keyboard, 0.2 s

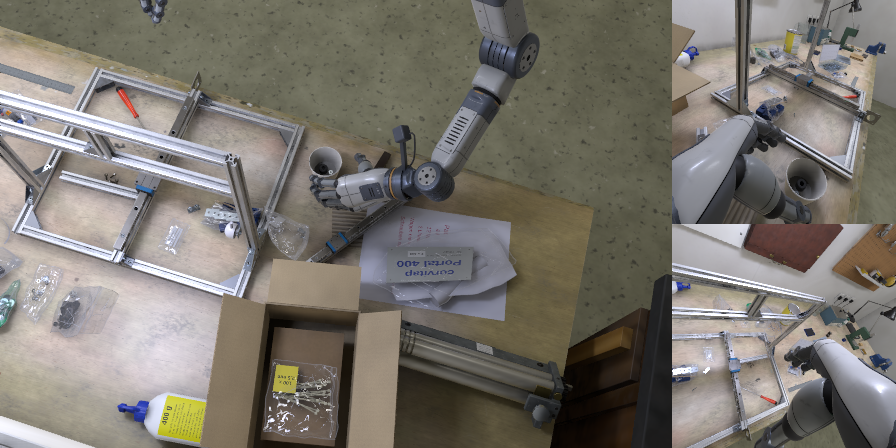R -203 873 706, 0 100 0, -88 0 -47, 96, tips 15 -12 123, 21 106 124, 4 106 125, -13 107 122, -28 104 102. L 33 1229 590, -38 67 64, 86 -1 52, 87, tips 15 4 125, 21 -96 125, 4 -98 125, -12 -98 122, -28 -98 106. Camera 1321, 2 93 36, 100 -3 0

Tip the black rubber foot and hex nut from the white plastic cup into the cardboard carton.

L> a9 f18 w13 x6 thumb 0 -3 0 index 0 2 0 middle 0 3 0 ring 0 3 0 little 1 2 1
